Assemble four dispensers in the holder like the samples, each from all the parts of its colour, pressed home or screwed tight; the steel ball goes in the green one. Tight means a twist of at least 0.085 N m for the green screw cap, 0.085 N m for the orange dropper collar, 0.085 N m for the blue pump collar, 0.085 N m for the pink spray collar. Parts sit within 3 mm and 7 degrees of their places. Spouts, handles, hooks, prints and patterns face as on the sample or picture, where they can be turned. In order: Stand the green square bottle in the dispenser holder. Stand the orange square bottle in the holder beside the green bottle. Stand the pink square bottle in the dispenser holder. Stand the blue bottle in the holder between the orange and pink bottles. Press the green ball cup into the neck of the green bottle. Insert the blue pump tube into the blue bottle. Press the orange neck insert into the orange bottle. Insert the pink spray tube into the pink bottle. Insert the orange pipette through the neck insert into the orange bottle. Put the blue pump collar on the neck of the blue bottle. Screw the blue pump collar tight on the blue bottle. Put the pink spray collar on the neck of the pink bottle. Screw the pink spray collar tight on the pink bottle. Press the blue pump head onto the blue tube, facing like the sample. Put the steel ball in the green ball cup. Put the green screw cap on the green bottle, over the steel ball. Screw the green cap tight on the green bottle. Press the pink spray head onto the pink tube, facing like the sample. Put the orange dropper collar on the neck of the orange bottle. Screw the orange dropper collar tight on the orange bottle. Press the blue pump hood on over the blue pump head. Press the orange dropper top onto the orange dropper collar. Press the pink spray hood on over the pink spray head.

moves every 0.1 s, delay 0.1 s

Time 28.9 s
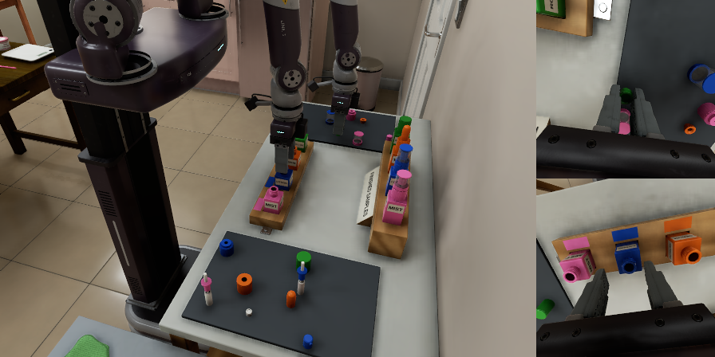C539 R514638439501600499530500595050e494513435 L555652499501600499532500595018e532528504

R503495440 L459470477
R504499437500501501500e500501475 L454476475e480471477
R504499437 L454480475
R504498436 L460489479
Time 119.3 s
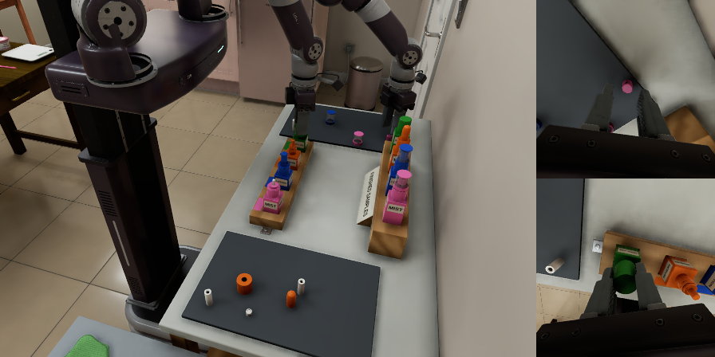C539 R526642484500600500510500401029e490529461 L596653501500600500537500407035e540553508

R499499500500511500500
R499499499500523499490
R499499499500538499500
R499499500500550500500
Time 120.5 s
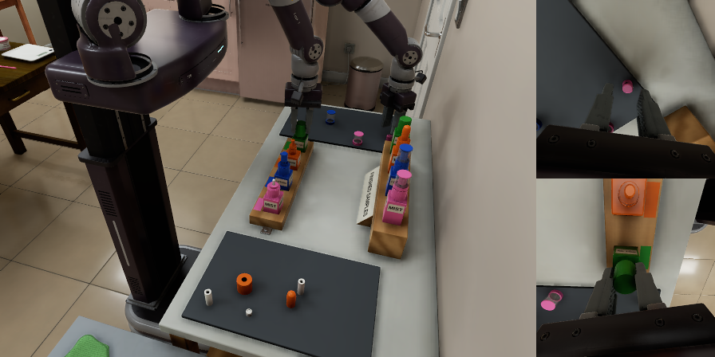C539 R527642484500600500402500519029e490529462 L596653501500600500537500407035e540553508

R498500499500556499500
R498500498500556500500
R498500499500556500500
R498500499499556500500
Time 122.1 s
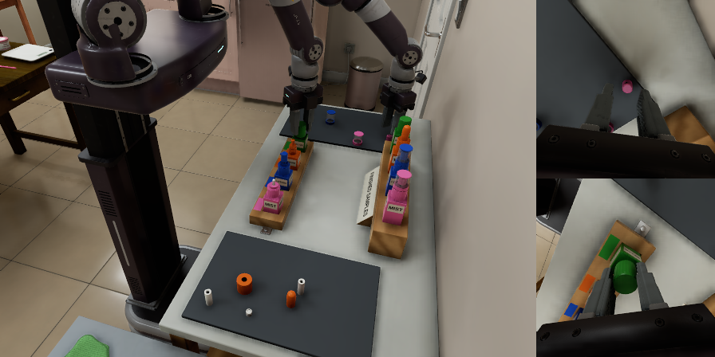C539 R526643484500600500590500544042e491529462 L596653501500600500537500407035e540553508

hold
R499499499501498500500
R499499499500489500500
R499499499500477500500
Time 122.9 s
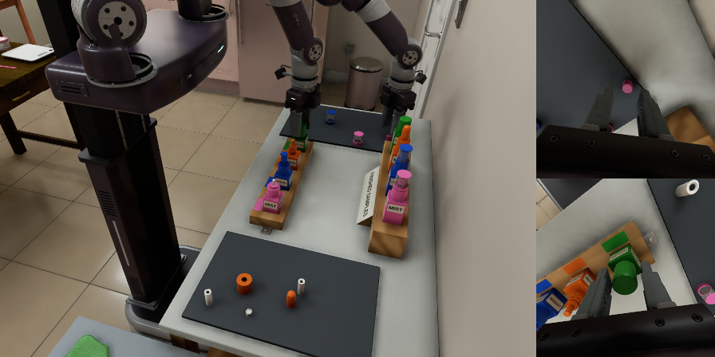C539 R526643484500600500553500585042e491529462 L596653501500600500537500407035e540553508

R499498499501444500500
R498499499501444500500
R498499499500444500500
R499499500500443500500
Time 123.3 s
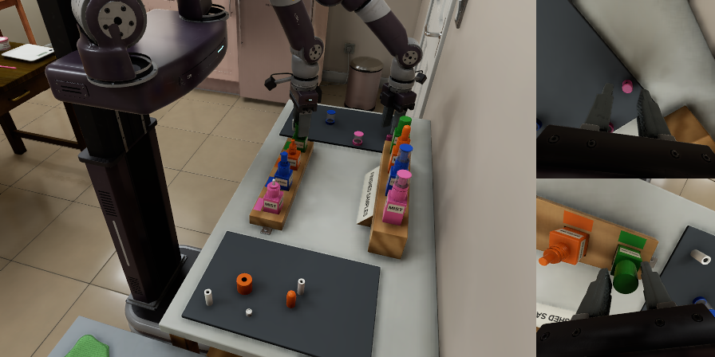C539 R526643484500600500469500595042e491529462 L596653501500600500537500407035e540553508

R499499500500443500500
R499499499500443500500
R499499499500444500500
R499499499501444500500
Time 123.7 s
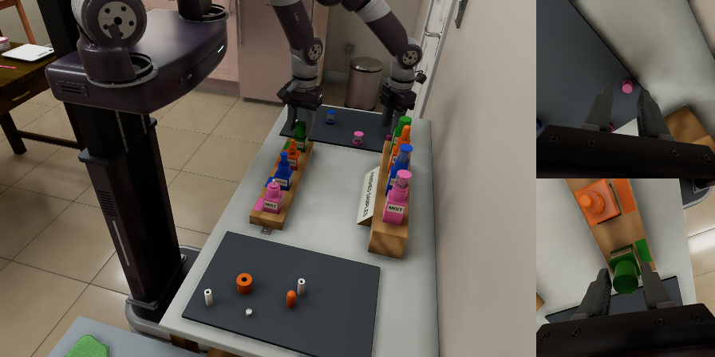C539 R526643484500600499407500537042e491529462 L596653501500600500537500407035e540553508

R499499500501444500500
R499499500500444500500
R499499499500444500500
R499499499500444500500
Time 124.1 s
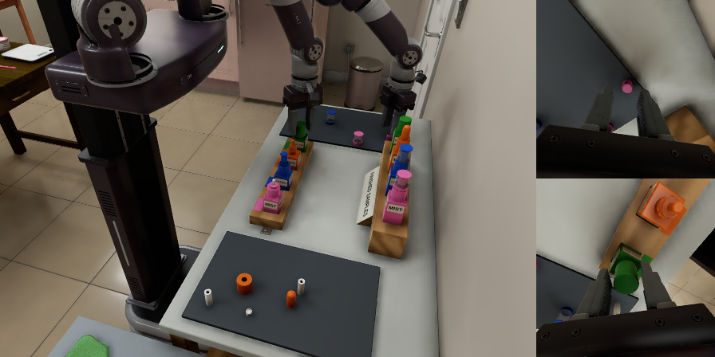C539 R526643484500600500412500453042e491529462 L596653501500600500537500407035e540553508

R499500499500445500500
R498500499501446500500
R498499500501454500500
R499499500500465500500
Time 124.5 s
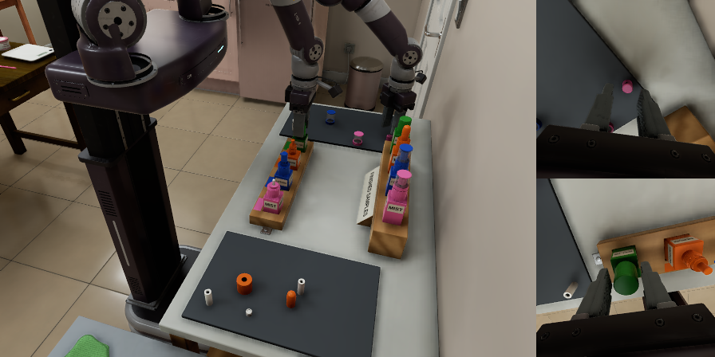C539 R527643484500600500477500403042e492529462 L596653501500600500537500407035e540553508

R499499499500481500500
hold
hold
hold
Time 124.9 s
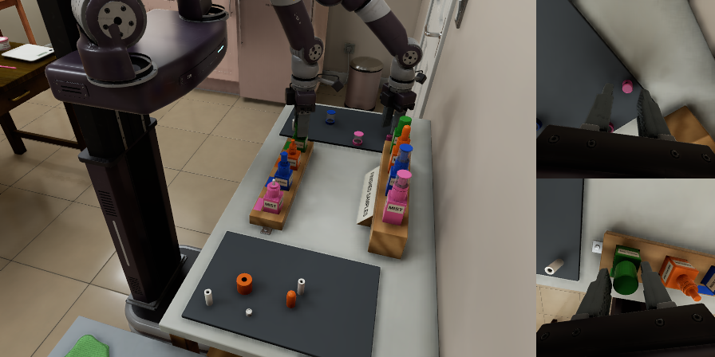C539 R527643484500600500510500400042e492529462 L596653501500600500537500407035e540553508

hold
R499499500500500500480 L499507498
R499499500500501500500 L500516498
R499499499500511499500 L499518499
R499499499500523499500 L499514499
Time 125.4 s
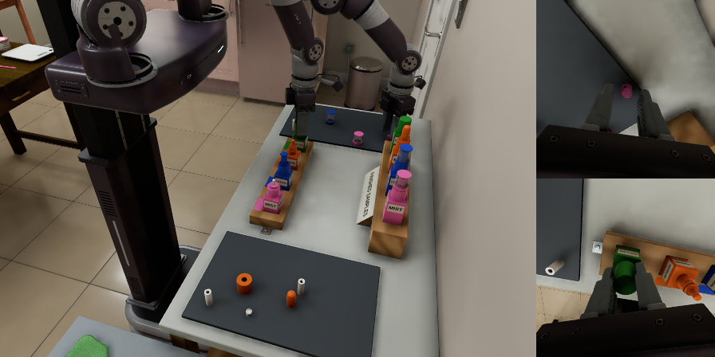C539 R527643484500600500507500400028e492529462 L596658501500600500537500407035e540558508

R498499499500538500500 L499507499
R499500500500550500492
R499500500500555500500
R498500500500557500500
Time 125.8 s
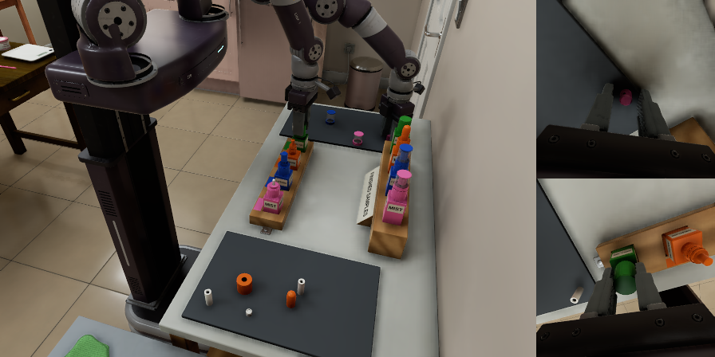C539 R527643484500600500446500416028e492529462 L596661501500600500537500407035e539564508

R498500500500556500500
R499500500500555500500
R499500499500556500500
R499500499500557500500
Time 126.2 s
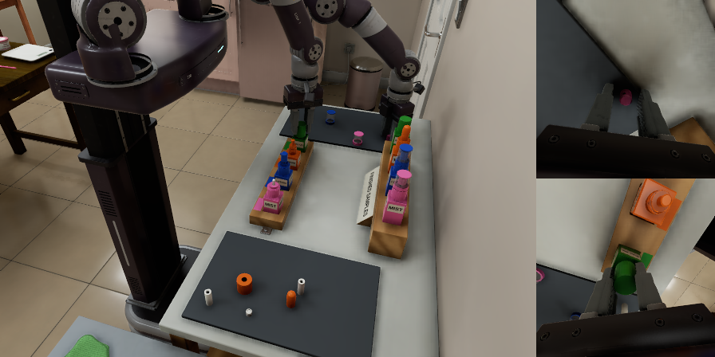C539 R527643484500600500401500486028e492529463 L596661501500600500537500407035e539564508

R498500499500557500500
R498500500500556500500
R499500500499556500500
R499500499500556500500
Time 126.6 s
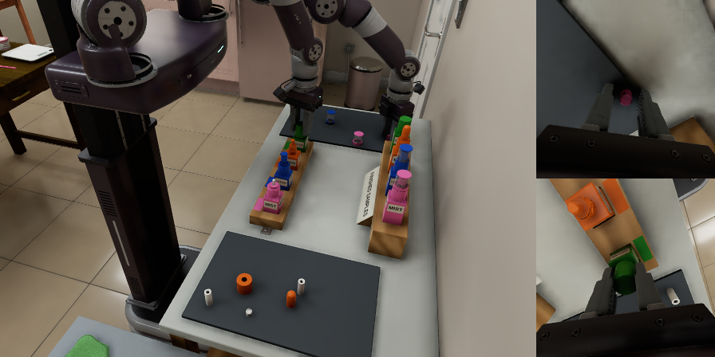C539 R527643484500600499426500567028e492529463 L596661501500600500537500407035e539564508

R498500499500556500500
R498500499500557500500
R498500499500557500500
R498500499500556500500
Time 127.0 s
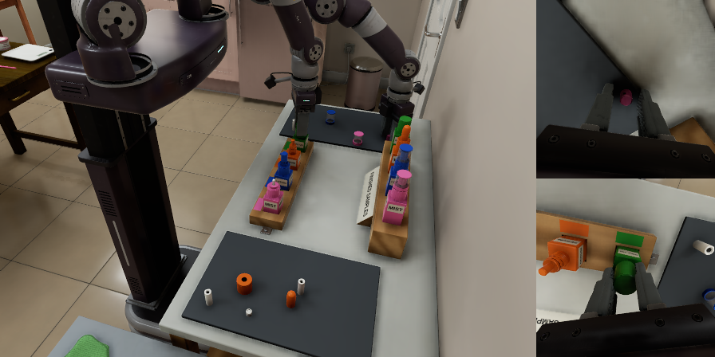C539 R527643484500600500503500600028e492529463 L596661501500600500537500407035e539564508

R498500499500556500500
R498500499500555500500
R498500500500547500500
R499500500500536500500
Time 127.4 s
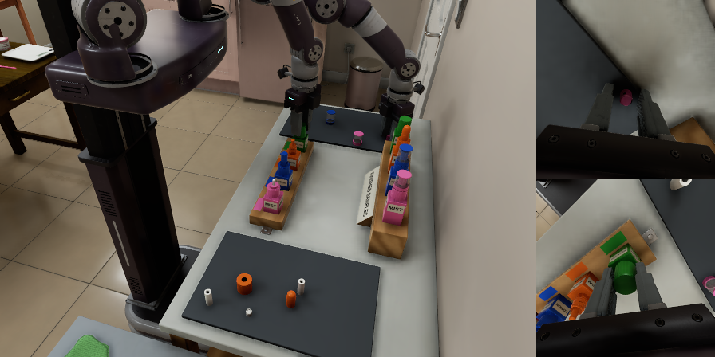C539 R526643484500600500575500566029e492529463 L596661501500600500537500407035e539563508

R499500499500521500500
R499500499500507500500
hold
hold
R499500499500501500520 L498499499500501499473
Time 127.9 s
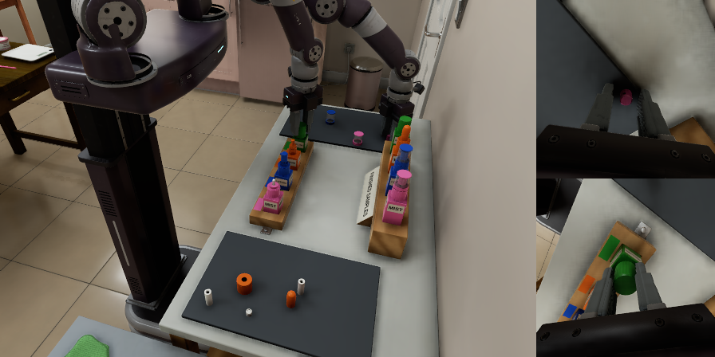C539 R526643484500600500589500545028e492529463 L596661501500600500537500407035e539564508

hold
L499498500500500500500
L499498500
R499494500
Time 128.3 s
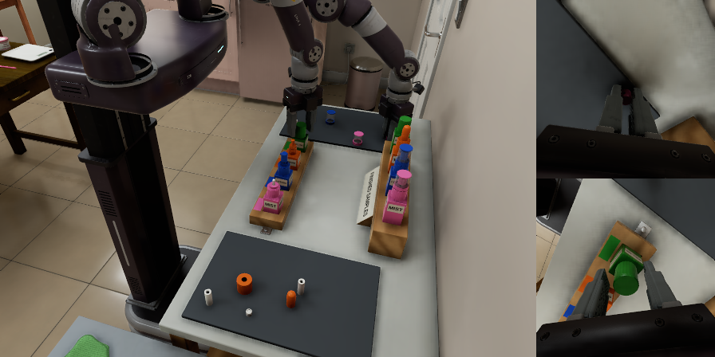C539 R526644484500600500590500545048e492529462 L596661501501600500536499407015e539563508

R499487500
R498479498500499500500 L497494499500499500500
R497471496500498500500 L496486497
R494472485500491500500 L492474493500496500500
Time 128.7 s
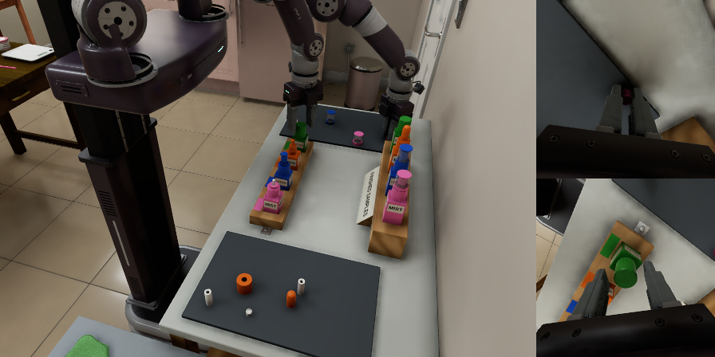C539 R526639484500600500589500545048e491525462 L596660501501600500537499407015e539562508

R489480466500479500500 L485461487500491500500
R485489451500471500500 L476455478500485500500
R483495444499467501500 L467458470500480501500
R482498443499465501500e496490468 L461464465500477502500
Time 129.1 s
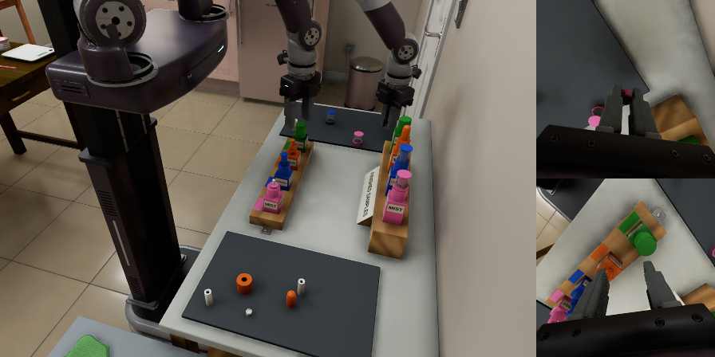C539 R523630471500600501574499568048e488513453 L590646495502600499549498413015e539540504

R482498443500464500500 L459469463500474502500
R482498443500465500500 L457476461500472501500
R482499443499465500500 L454485459499471501500
R482500443499464500500 L453492457499471501500
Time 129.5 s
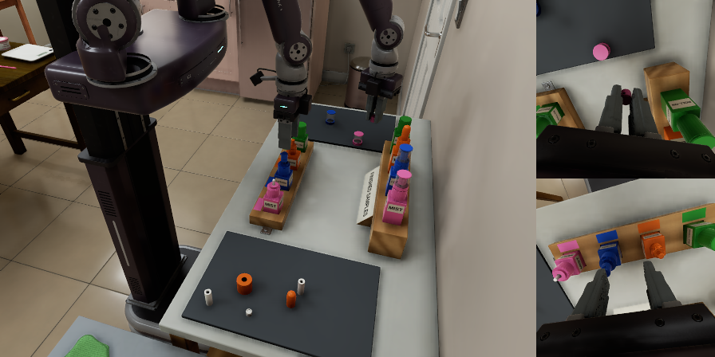C539 R515629446500600501529499596048e485508438 L573632480502600500579499438015e530520494

R483501443499465500500 L453496457500471502500
R483505443499465500500 L453498457500470502500
R483508444499465500500 L453498457499470501500
R483512445499465500500 L452498457499470500500
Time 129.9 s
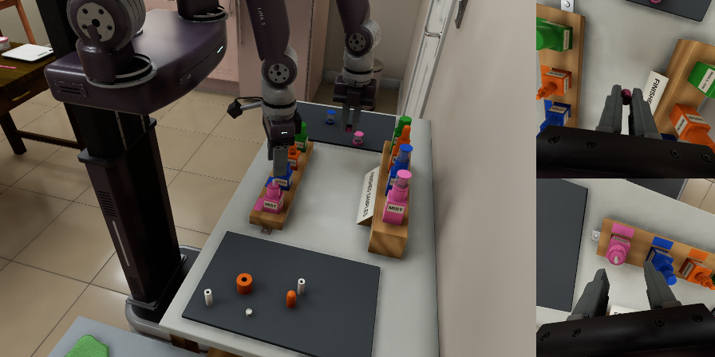C539 R508630421500600501475499597048e483507422 L552630461501600501598499478015e520513481

R483515445499466500500 L452498458499470501500
R484518446499467500500 L452498458499470501500
R484521448499467499500 L452498457499470501500
R485523448498467499500 L453498457499470501500
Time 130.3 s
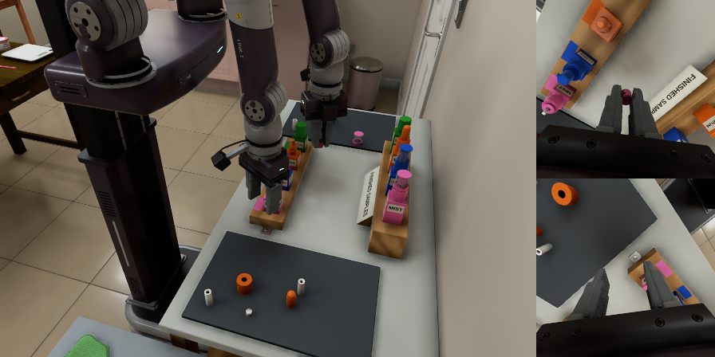C539 R500636397500600501431499572048e482512404 L531629443501600500597499524015e507511468

R485522449498468500500 L454498458499470501500
R486519454499472500500 L458501463499473501500
R488516462499476500500 L465506471499478501500
R492511474498483500500 L477509481499486501500
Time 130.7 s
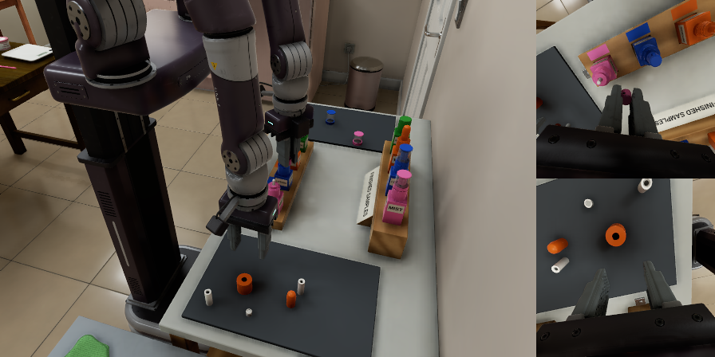C539 R494646375500600501405500532048e479521387 L512629425501600501578499563015e494512457

R496506486498491500500e493510492 L489509492499493501500e496507493
R499502494499496500500 L497506499e501507495
R499500499
L500500501
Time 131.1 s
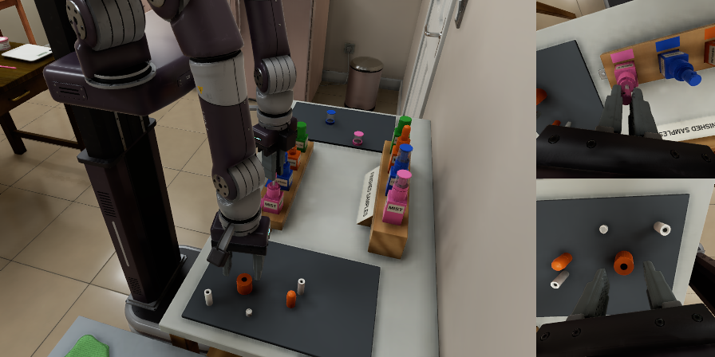C539 R492650367500600500401500515048e476525382 L506633420500600500569500573015e491516453

hold
hold
hold
hold
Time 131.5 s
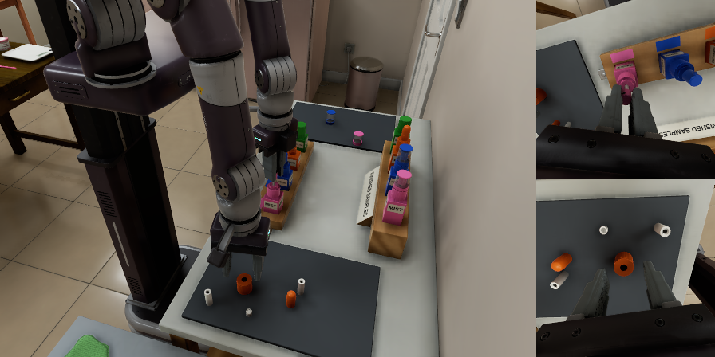C539 R492650367500600500401500515048e476526382 L506633420500600500569500573015e491516453

R500499502 L500499502
R500499503
L499499502
R499499501
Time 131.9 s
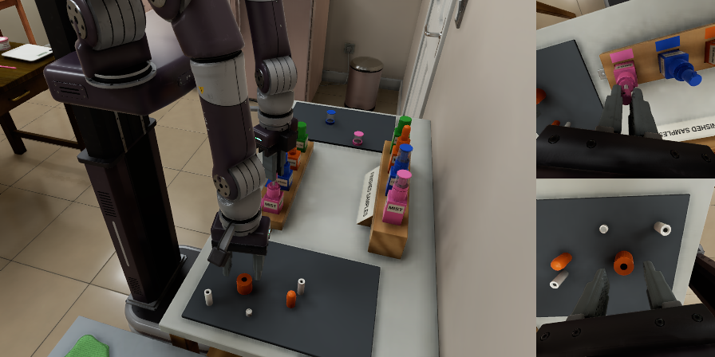C539 R492650367500600500401500515048e476526382 L506633420500600500569500573015e491516453

hold
R499500501 L499500501
R500504500 L499504501500501500500
R501510499 L500507502
R501516499 L500509502
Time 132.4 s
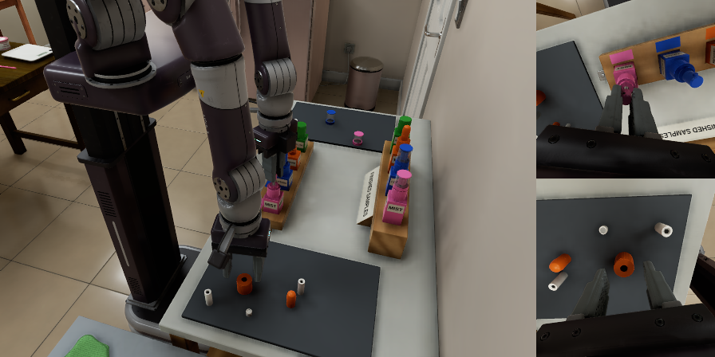C539 R492652367500600500401500515048e477527382 L506635421500600500569500572015e491517453

R500520500 L499510501
R499517500 L499512502
R500511500 L499513502
L499512502
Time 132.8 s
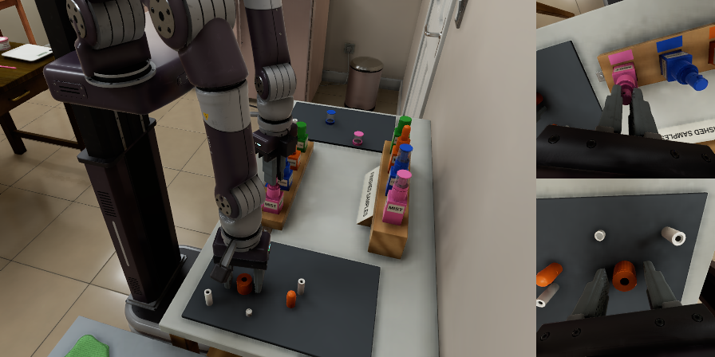C539 R492659367500600500401500515048e478534380 L506637421500600500569500572015e491519452

L499509502
L499504502
L499500502
L499496502
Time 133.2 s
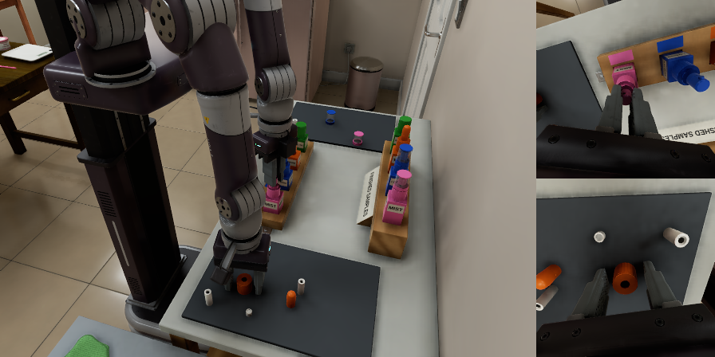C539 R492660366500600500401500515048e478536380 L506637421500600500569500572015e491519452

L499493502
hold
hold
L499498501
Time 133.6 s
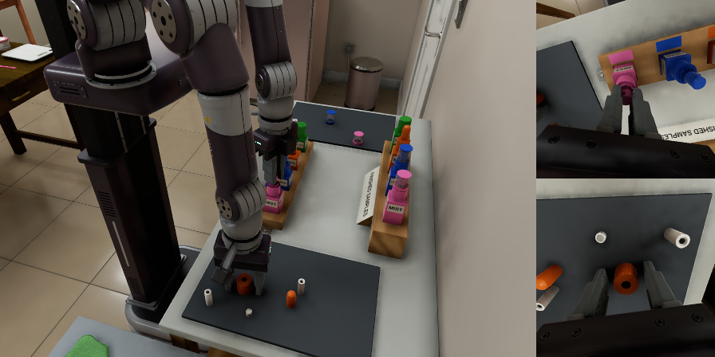C539 R492660366500600500401500515048e478535380 L506636421500600500569500572015e491518453

R499500501
L499499501
hold
L499501501
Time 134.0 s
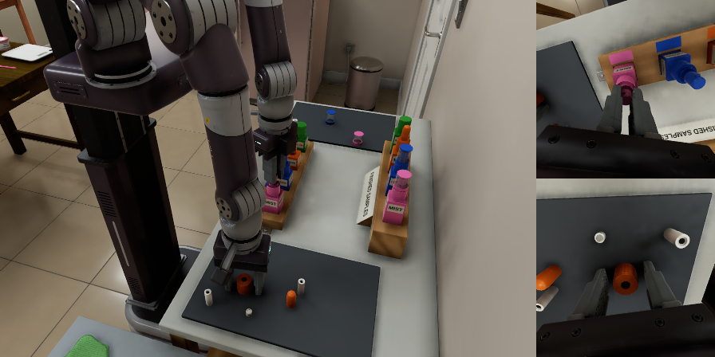C539 R492660366500600500401500515048e478535380 L506636421500600500569500572015e491518453

L499505501
L499505501
hold
L499500502
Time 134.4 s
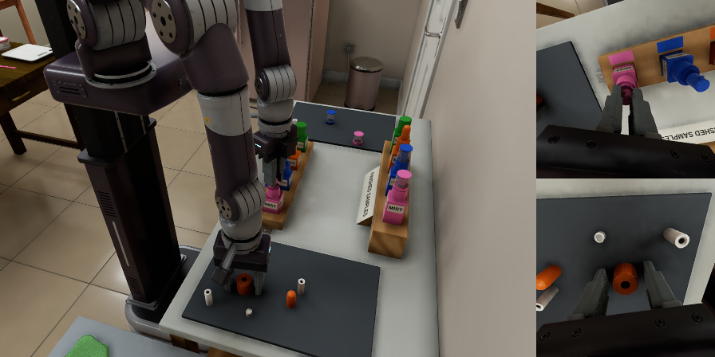C539 R492660366500600500401500515048e478535380 L506637421500600500569500572015e491519452

hold
hold
R500499501500500499472 L499500501500500500532
hold
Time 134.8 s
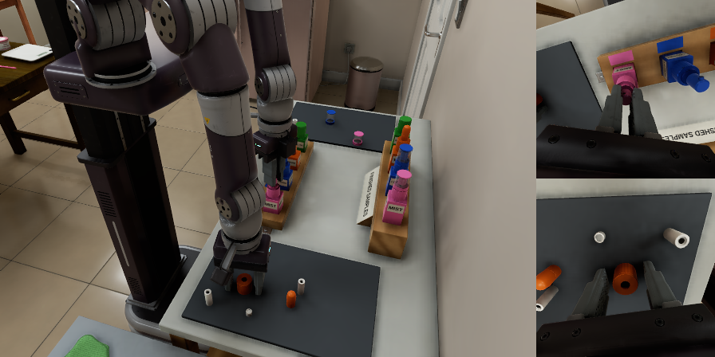C539 R492660366500600500401500515047e478535380 L506637421500600500569500572015e491519452

hold
hold
L500495502
L500488502
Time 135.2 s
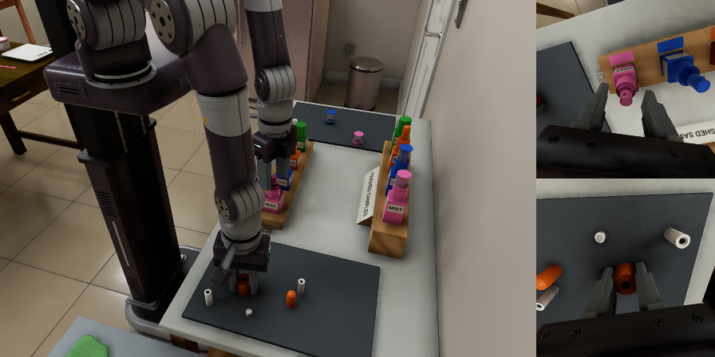C539 R492660366501600500401501515029e478535380 L506637421500600500569500572047e491519452

R499495502 L502481506
R500487504500499500500 L505475515500499500500
R502476510500495500500 L511479529500498500500
R504465519500491501500 L518492545500497500500
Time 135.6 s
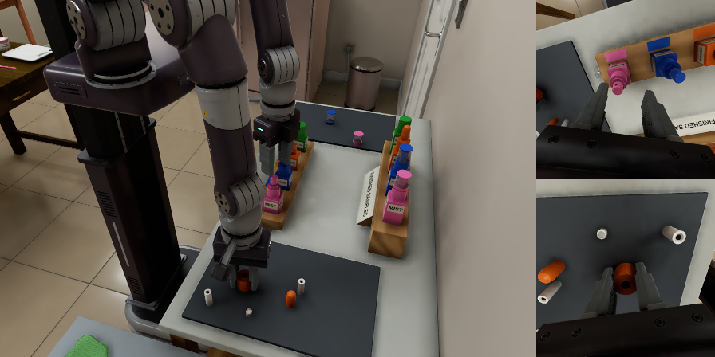C539 R492656367501600500401501514029e478533381 L508628425500600500569500573047e491512456

R507462531500486501500 L523500554500496500500
R511467543500480500500 L523503555501496500500
R513472550501475500500 L523504555501496499500
R513475552501474500500 L523504556501496499500
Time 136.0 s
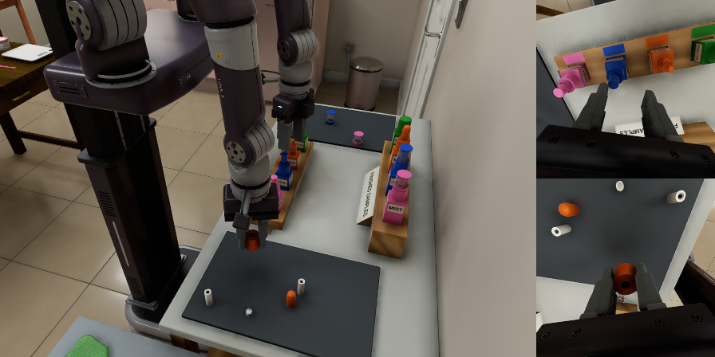C539 R497641382501600499401500489029e479518392 L518629447500600500564501577047e500507466

R513477553501474500500 L523505556501496500500
R513478554501473500500 L523506555500496500500
R514480556501473500500 L523507556500496499500
R515485557501472501500 L523507556501496499500
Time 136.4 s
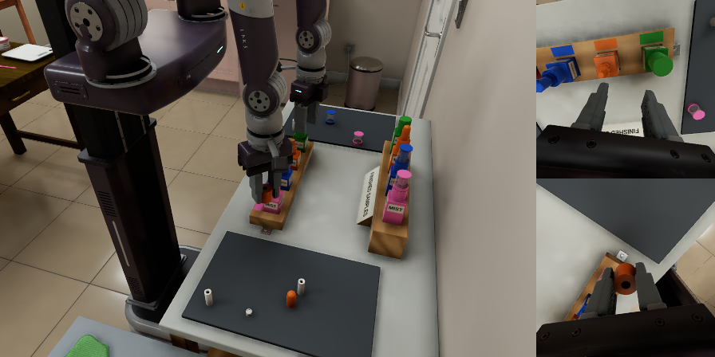C539 R503631405501600499413500450029e482508410 L529631471499600499559501580047e512506480

R516490557501472501500 L523508555501496499500
R516494557502472500500 L523511555501496499500
R515497557502472500500 L522514554501496500500
R515498558501471500500 L522516553501496500500
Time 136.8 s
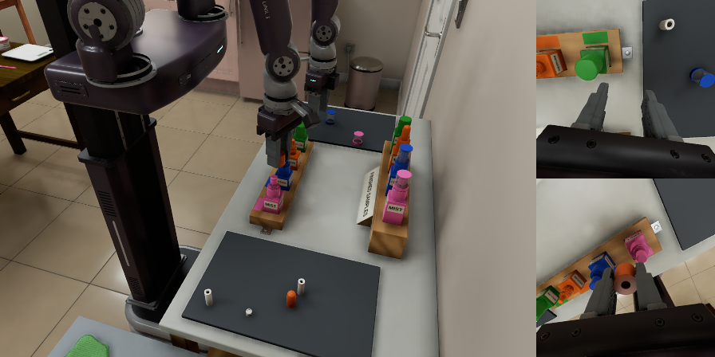C539 R511628430500600499442499419029e484505427 L539635495500600499554501584047e522509497

R516498558501471500500 L522518553501496499500
R515499557502472500500 L522519552501496499500
R513505549502476500500 L520517547501496499500
R509512536501482500500 L516514539501497499500
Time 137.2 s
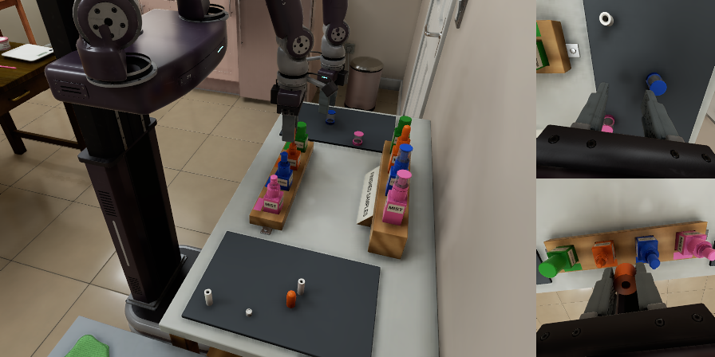C539 R518628455500600499481499402029e486508443 L549644517499600499549501587047e530518515

R505514521501489499500 L511509527501498499500
R502510508 L506504515
R499506501 L502501506
R498502499501499500500
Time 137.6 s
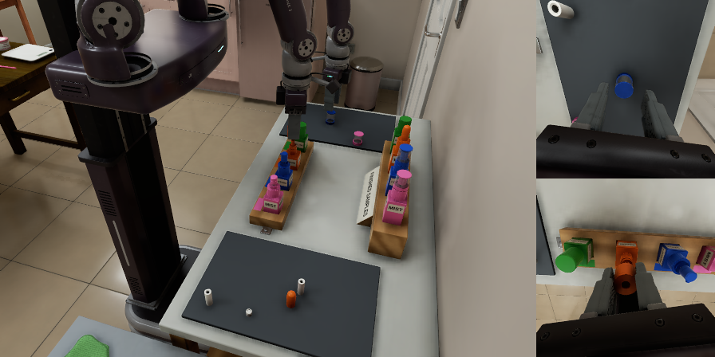C539 R520633463500600500494500400029e489514450 L554648528500600500547500588047e532523525

hold
R499499500500500500500 L500500500
hold
hold
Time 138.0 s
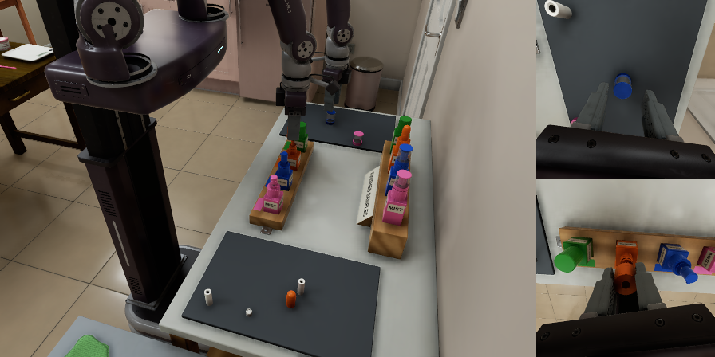C539 R520633463500600500495500400029e489514450 L554648528500600500547500588047e533524525

hold
hold
R498500498 L498498498
R498500497 L498498497
hold
